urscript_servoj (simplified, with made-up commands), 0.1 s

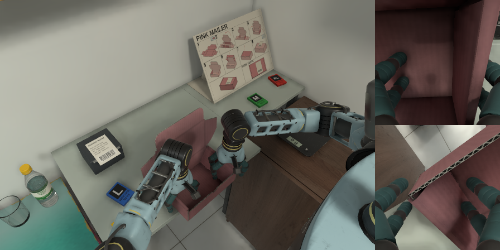R joints 42 45 -57 117 59 -100 8, 397 -163 890, 1 0 -100, 62 78 1, 72, tips 19 -44 131, 19 44 131, -19 41 131, -19 -44 131. L joints 68 14 -85 84 69 -87 -28, 454 8 867, -1 1 -100, 12 99 1, 79, tips 19 49 131, 19 -46 131, -19 -48 131, -19 49 131. Torso joints 730. Base. Camera 135 288 1639, 49 -49 -72, -72 -70 -1
right: servoj([0.7263, 0.7824, -0.9868, 2.0441, 1.0263, -1.7405, 0.1391])
right: rq_move(91)
right: set_thumb([0.019, -0.044, 0.131])
right: set_index([0.019, 0.044, 0.131])
right: set_middle([-0.019, 0.041, 0.131])
right: set_ring([-0.019, -0.044, 0.131])
left: servoj([1.1802, 0.2530, -1.4919, 1.4594, 1.2008, -1.5195, -0.4848])
left: rq_move(75)
left: set_thumb([0.019, 0.049, 0.131])
left: set_index([0.019, -0.046, 0.131])
left: set_middle([-0.019, -0.048, 0.131])
left: set_ring([-0.019, 0.049, 0.131])
set_torso([0.730])
set_base([0.000, 0.000, 0.0000])

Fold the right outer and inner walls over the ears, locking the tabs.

right: servoj([0.7375, 0.8520, -0.9884, 2.0043, 1.0969, -1.6112, -0.3075])
right: rq_move(92)
right: set_middle([-0.019, 0.039, 0.131])
right: set_ring([-0.019, -0.045, 0.131])
left: servoj([1.1746, 0.2117, -1.5319, 1.4201, 1.1641, -1.5274, -0.4655])
left: rq_move(46)
left: set_index([0.019, -0.059, 0.131])
left: set_middle([-0.019, -0.049, 0.131])
set_torso([0.728])
set_base([0.000, 0.000, 0.0003])
